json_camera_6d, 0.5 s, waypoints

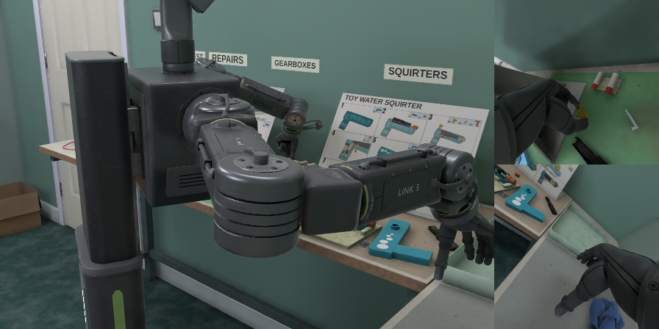R 332 158 806, 0 96 29, 80 -17 58, 81, tips 13 -10 103, 18 89 104, 3 90 105, -11 90 102, -24 88 86. L 143 -19 1699, 0 96 29, 21 28 -94, 13, tips 13 -22 104, 13 -58 105, 5 -37 53, -8 -34 48, -18 -34 44. Base. Camera 1323, -1 -96 -29
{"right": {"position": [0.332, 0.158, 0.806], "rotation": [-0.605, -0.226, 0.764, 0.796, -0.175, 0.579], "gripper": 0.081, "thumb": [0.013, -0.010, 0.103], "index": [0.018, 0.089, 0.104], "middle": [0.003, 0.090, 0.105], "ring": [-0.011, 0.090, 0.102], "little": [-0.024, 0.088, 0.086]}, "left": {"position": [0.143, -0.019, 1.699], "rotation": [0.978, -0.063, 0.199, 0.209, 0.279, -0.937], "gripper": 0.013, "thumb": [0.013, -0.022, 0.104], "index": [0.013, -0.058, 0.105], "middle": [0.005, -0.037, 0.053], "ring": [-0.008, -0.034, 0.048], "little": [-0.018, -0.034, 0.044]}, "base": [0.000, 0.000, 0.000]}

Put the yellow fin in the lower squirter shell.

{"right": {"position": [0.332, 0.158, 0.806], "rotation": [-0.605, -0.226, 0.764, 0.796, -0.174, 0.579], "gripper": 0.081, "thumb": [0.013, -0.010, 0.103], "index": [0.018, 0.089, 0.104], "middle": [0.003, 0.090, 0.105], "ring": [-0.011, 0.090, 0.102], "little": [-0.024, 0.088, 0.086]}, "left": {"position": [0.147, -0.045, 1.662], "rotation": [0.996, 0.022, -0.087, -0.090, 0.290, -0.953], "gripper": 0.000, "thumb": [0.013, -0.032, 0.102], "index": [0.015, -0.047, 0.102], "middle": [0.005, -0.037, 0.053], "ring": [-0.008, -0.035, 0.048], "little": [-0.018, -0.035, 0.043]}, "base": [0.000, 0.000, 0.000]}
